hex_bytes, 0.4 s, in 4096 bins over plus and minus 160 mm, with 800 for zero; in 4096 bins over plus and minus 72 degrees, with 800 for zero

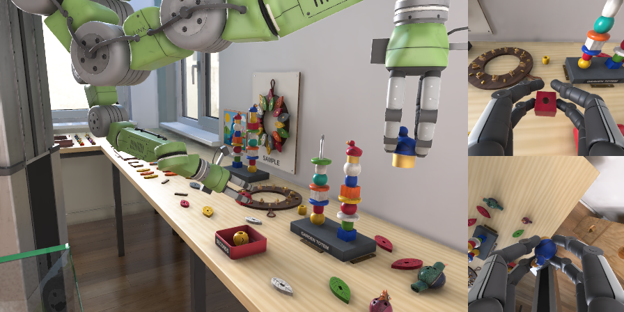R 230 82 458, 0 100 0, -42 0 -91, 17, tips 18 -15 144, 18 18 145, -18 13 144, -18 -17 145. L 36 325 974, 77 50 39, 45 0 -89, 9, tips 18 14 144, 18 -11 142, -18 -22 146, -18 23 146. Base. Camera 1191, 0 22 98, 100 -1 0

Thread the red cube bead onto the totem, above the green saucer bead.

804802804800800800FCC800800800800800800800800800800800800C449B97738378047E3EE0800800800800800800800800800800800800800800800
